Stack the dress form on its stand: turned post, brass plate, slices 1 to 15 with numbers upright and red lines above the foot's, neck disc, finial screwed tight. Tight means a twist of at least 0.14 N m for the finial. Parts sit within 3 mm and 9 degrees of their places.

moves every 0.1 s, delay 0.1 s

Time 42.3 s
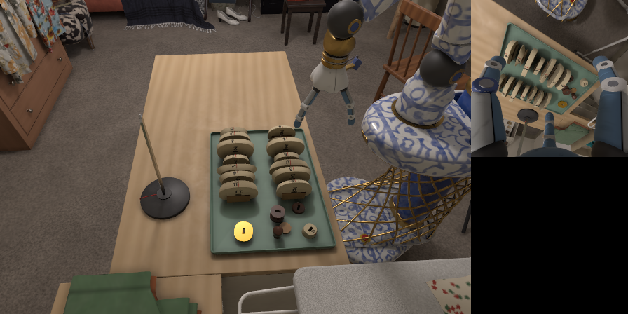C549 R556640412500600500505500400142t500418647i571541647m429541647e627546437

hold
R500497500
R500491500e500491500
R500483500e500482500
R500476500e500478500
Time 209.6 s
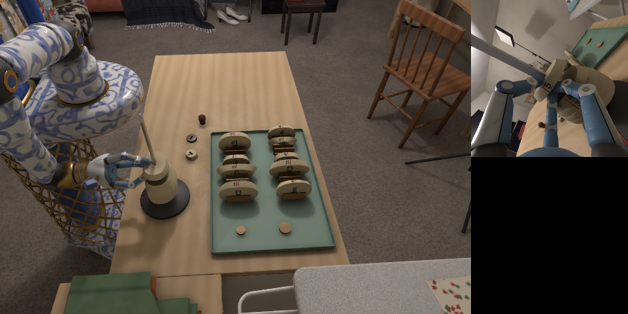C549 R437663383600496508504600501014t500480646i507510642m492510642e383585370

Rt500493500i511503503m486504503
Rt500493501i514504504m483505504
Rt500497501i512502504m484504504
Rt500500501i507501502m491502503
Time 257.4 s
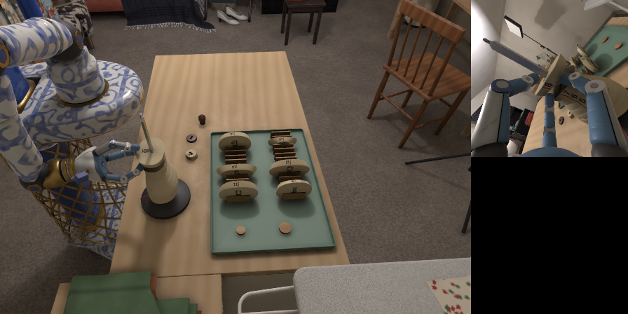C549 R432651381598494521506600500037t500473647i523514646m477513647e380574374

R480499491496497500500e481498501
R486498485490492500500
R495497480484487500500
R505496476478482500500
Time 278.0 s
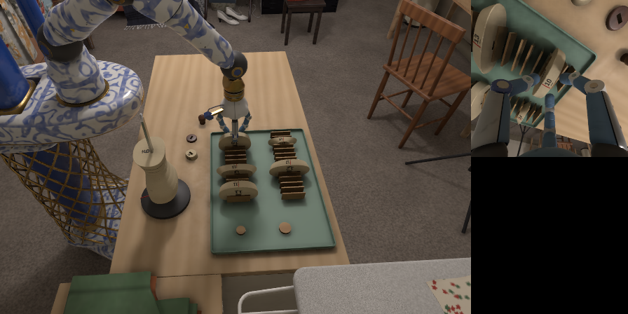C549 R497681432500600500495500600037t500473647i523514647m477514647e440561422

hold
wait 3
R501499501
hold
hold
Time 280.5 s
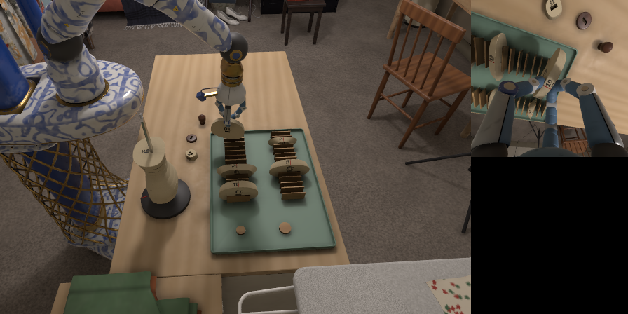C549 R490665433490599506527497596009t500483646i507508643m494508643e433552422

R478480500505532514500t500521489i495485494m505483493
R478480499505532514500i496486494m503484494
R478481500506532513500t500520489i498486495m502484494
R477480499507532513500i499486495m501485495
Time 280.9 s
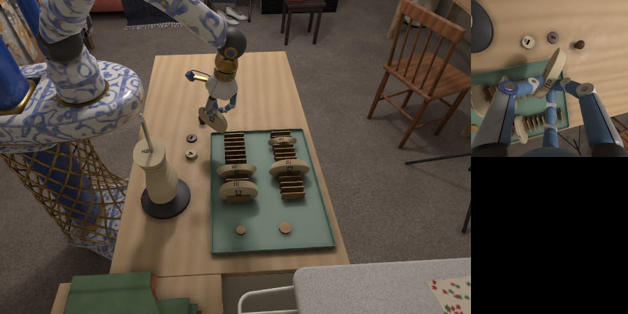C549 R479655434477594523573501568009t500482646i508507643m493507643e427548421

R477480498507532514500t500519490i500487496m500485496
R477481499507531514500i501487497m499486496
R477481498507531514500
R476481497508531513500m500486496
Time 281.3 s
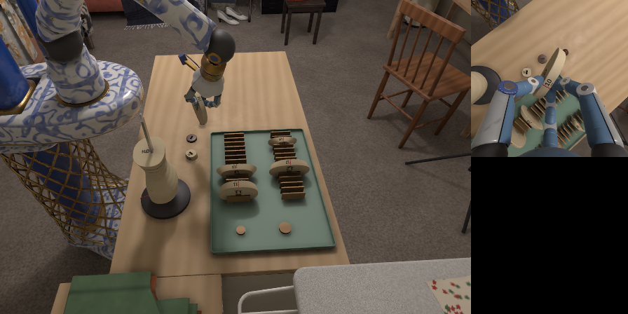C549 R469646434475586544595513529010t500481646i508507643m493507643e420544419

R476481496509532513500
R476482496510532513500
R476482495510531513500
R476482494511530512500
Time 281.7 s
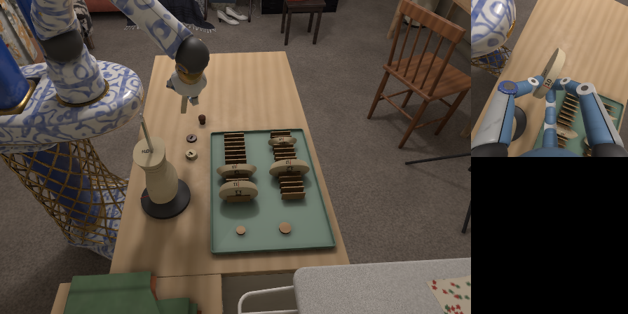C549 R459638433486576564594530485010t500481646i509507643m493507643e410539418

R476482494512530512500
R476483493512530512500t500521489
R476484492513530511500
R476484491514530510500
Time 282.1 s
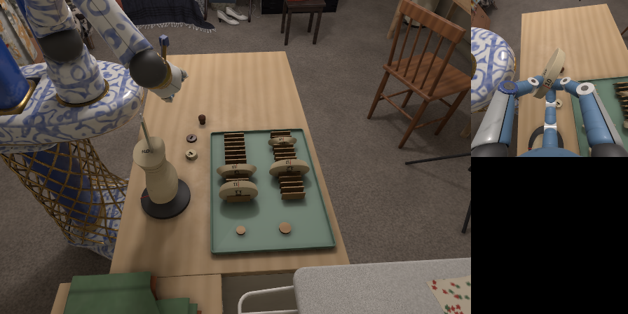C549 R449630431508562578573550453010t500482646i509507643m493507643e399534420

R476484489514529509500
R477485488515529509500
R477486487516529508500m499486497
R477486484516528507500
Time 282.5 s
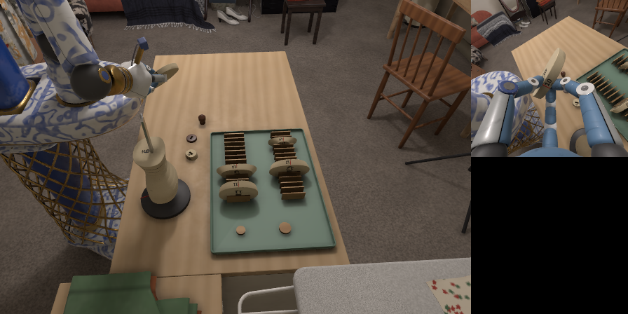C549 R440623426538547580539570440010t500482646i509507643m493507643e390531422

R478487482517528506500
R479488479518528504500
R479489476518528503500
R479491473518527502500
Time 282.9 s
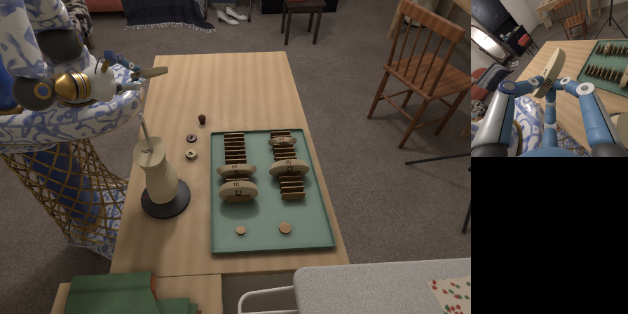C549 R431617416568531567509586450010t500482646i509507644m493507644e383531421

R480492469519527500500t500520490i501488497m499487497e482505485
R481494464519527498500
R482495459519528497500
R485497457519527496500t500519490
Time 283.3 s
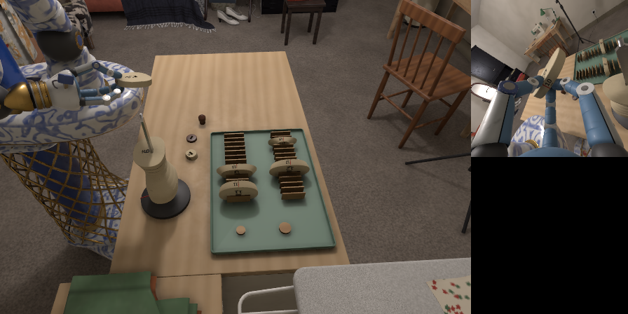C549 R423613400591514539495597476010t500481647i509507644m493507644e376533414

R488498456518525494500i502489498m498488497
R498500462514521494500
R512501475509514496500
R523502488505508498500
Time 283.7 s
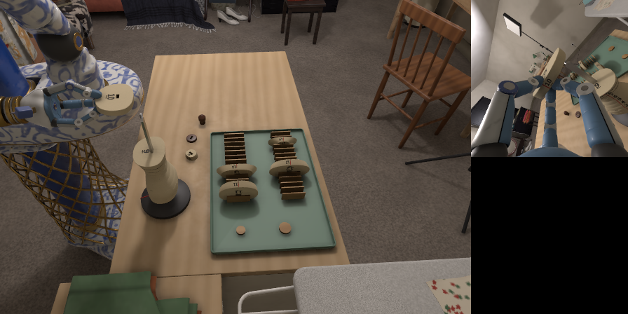C549 R423612383599501512499600499010t500481647i509507644m493507643e374537407

R529503497t500520489i501488497m499487497
R525503501500501500500
R516501502
R508500502
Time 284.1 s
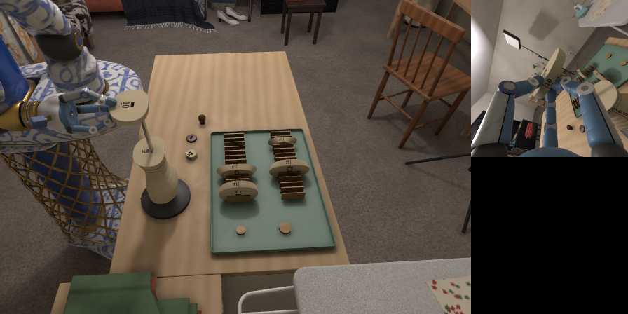C549 R432613382600500509500600501010t500481646i509507644m493507643e377538406

hold
hold
hold
R500501500
R500503500500501499500
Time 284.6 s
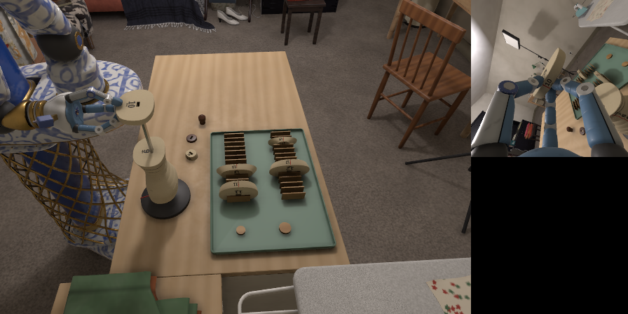C549 R433614383600500509500600501010t500481646i509507644m493507643e378538406

R500504501501501498500
R500505501501501498500
R499507500501501498500
R499508500
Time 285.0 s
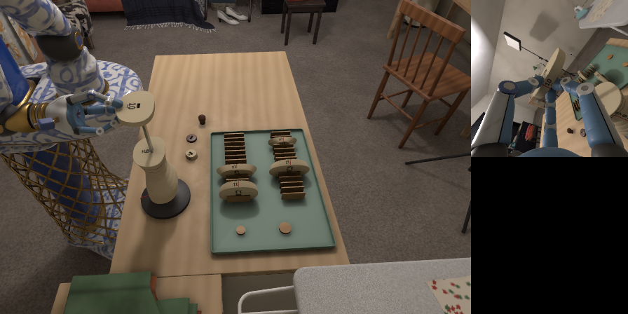C549 R433616383600497507503600502010t500481646i509507644m493507643e377540402

R500507500
R500506501
R500504500
R500503500
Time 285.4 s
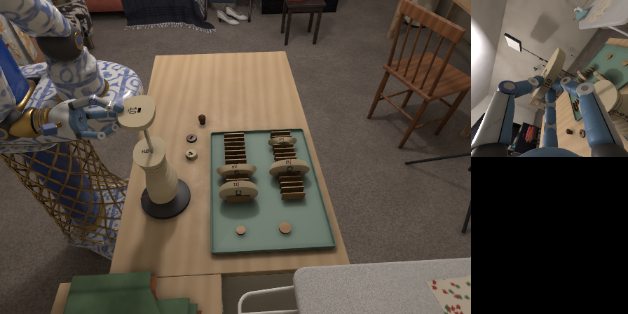C549 R433619383600497507503600502010t500481646i509507644m493507643e377542400

hold
hold
hold
R500502500
R500506500
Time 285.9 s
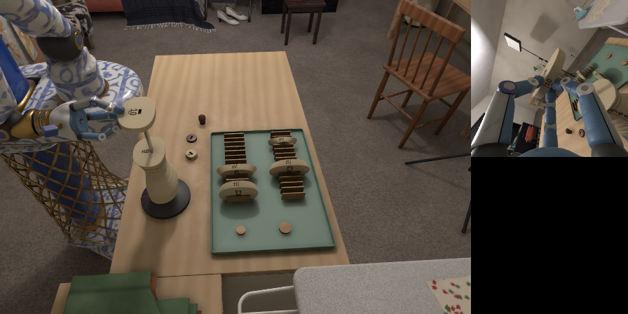C549 R433620383600497507503600502010t500481646i509507644m493507643e377543399

R500515500
R500524500
R500534500
R500540500e495535468
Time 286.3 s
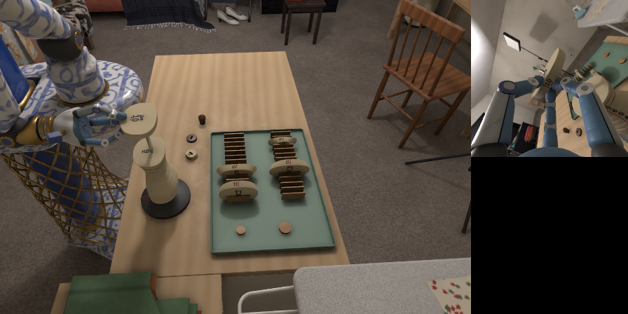C549 R433630383600497507503600502010t500481646i509507644m493507643e377551390

R500536500500500500500
R499526500
R500516500
R500508500
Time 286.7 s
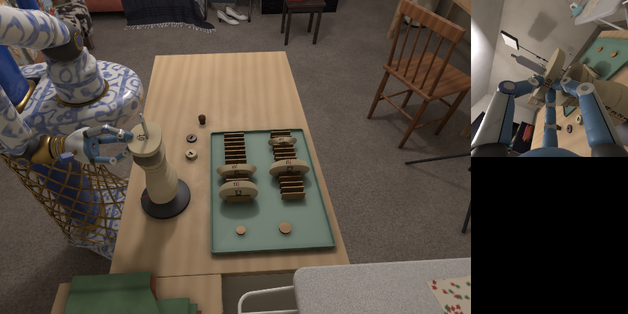C549 R433641383600496507504600502010t500481646i509507644m493507643e376563381

hold
hold
hold
Rt500511495i499496499m501496499
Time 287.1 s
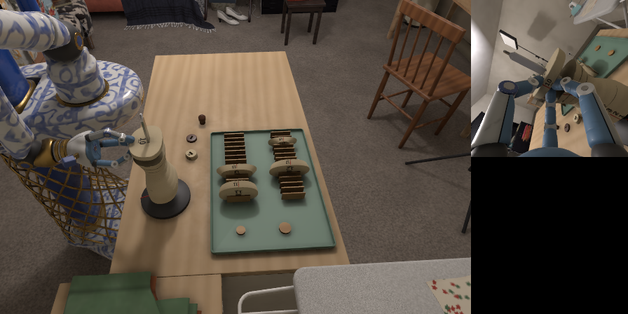C549 R433643383600497507503600502010t500481646i509507644m493507643e376563380

Rt500501500i499500500m501500500
Rt500499500i501500500m499500500
Rt500498500i502500500m498500500
Rt500499499i503500500m497500500
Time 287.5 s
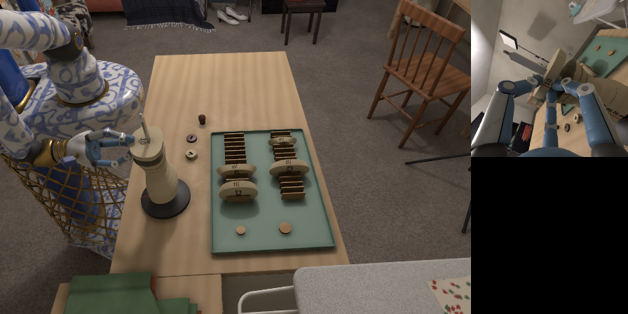C549 R432643383600497507503600502014t500478647i509508644m492508643e376563380

Rt500499499i504501500m496501500
Rt500493499i512504502m487505502
Rt500493499i515505502m483506502
Rt500495500i512504502m487504503
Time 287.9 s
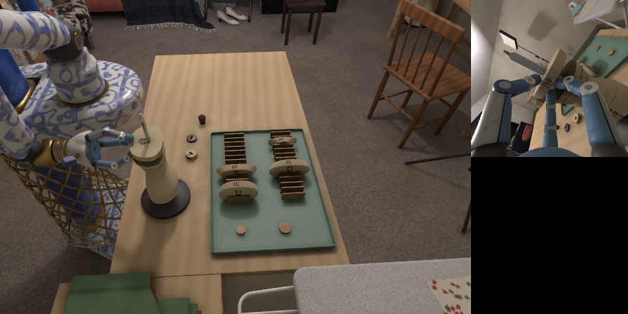C549 R432643383600497507503600502030t500473646i518511645m483512645e376563380

Rt500500501i505502501m494502501
R499500500m499500501
R497500500t500502500i500500501
R493500499
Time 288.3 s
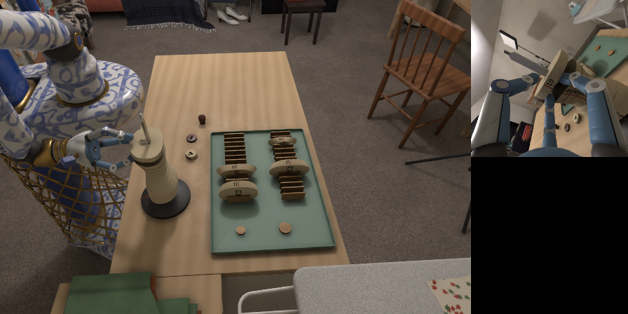C549 R432643383600497507503600502038t500473647i524514646m477514646e375563380

R488500499
R483499498499499500500
R479499496498498500500
R481498490493494501500
